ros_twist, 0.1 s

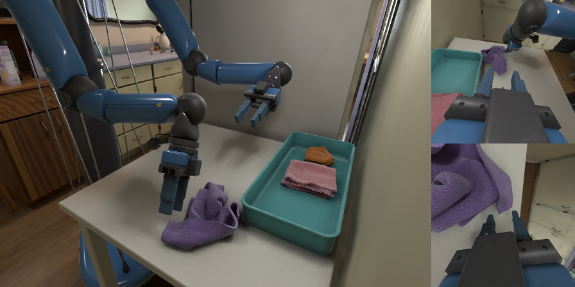R 525 -230 852, 10 -52 -85, 17 -83 53, 40. L 570 47 980, -8 -91 -41, -100 9 0, 40. Base. Camera 824 -530 1218, -47 76 -45, 85 53 0

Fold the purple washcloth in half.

right_twist: {linear: {x: 0.005, y: -0.006, z: -0.033}, angular: {x: 0.00, y: 0.00, z: 0.00}}
right_gripper: {position: 0.040}
left_twist: {linear: {x: 0.000, y: 0.000, z: 0.000}, angular: {x: 0.00, y: 0.00, z: 0.00}}
left_gripper: {position: 0.040}
cmd_vel: {linear: {x: 0.000, y: 0.000}, angular: {z: 0.00}}
